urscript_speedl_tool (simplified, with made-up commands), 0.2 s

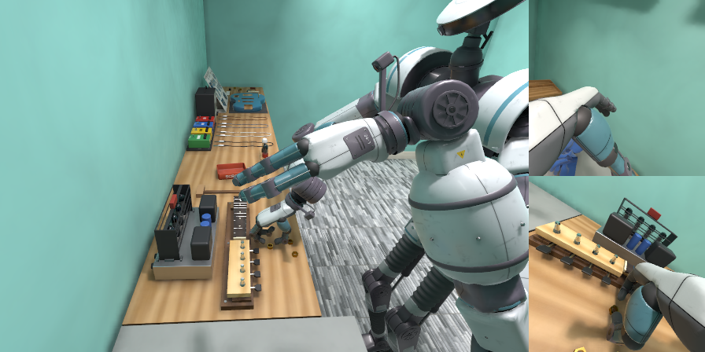R 39 722 804, 0 100 -1, -100 0 7, 15, tips 25 34 133, 26 83 135, 8 54 93. L 20 232 438, -70 56 44, 56 5 83, 119, tips 21 14 152, 30 -130 154, 6 -130 154. Base. Camera 738, 1 49 87, 100 -3 0

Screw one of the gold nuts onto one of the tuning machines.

right: speedl(in_tool([0.000, 0.000, 0.005, 0.00, 0.00, 0.04]), a=5)
right: rq_move(223)
right: set_thumb([0.000, 0.000, 0.000])
right: set_index([0.000, 0.000, 0.000])
right: set_middle([0.000, 0.000, 0.000])
left: speedl(in_tool([0.000, 0.000, 0.000, 0.00, 0.00, 0.00]), a=5)
left: rq_move(0)
left: set_thumb([0.000, 0.000, 0.000])
left: set_index([0.000, 0.000, 0.000])
left: set_middle([0.000, 0.000, 0.000])
set_base([0.000, 0.000, 0.00])
